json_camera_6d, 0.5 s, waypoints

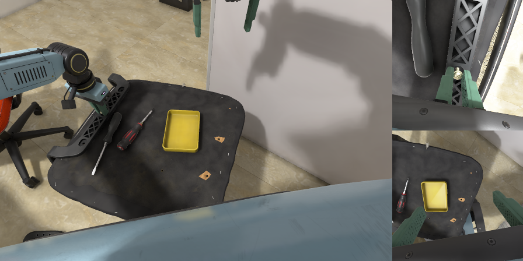R 63 -242 464, 0 53 85, 98 -15 10, 110. L -320 -69 670, 0 52 85, -93 -32 19, 14. Camera 1110, 0 -53 -85
{"right": {"position": [0.063, -0.242, 0.464], "rotation": [-0.180, -0.835, 0.519, 0.984, -0.153, 0.095], "gripper": 0.110}, "left": {"position": [-0.320, -0.069, 0.670], "rotation": [-0.368, 0.792, -0.487, -0.930, -0.316, 0.189], "gripper": 0.014}}

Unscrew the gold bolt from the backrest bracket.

{"right": {"position": [0.063, -0.242, 0.464], "rotation": [-0.180, -0.836, 0.519, 0.984, -0.153, 0.095], "gripper": 0.110}, "left": {"position": [-0.320, -0.070, 0.668], "rotation": [0.663, 0.641, -0.386, -0.749, 0.563, -0.349], "gripper": 0.000}}
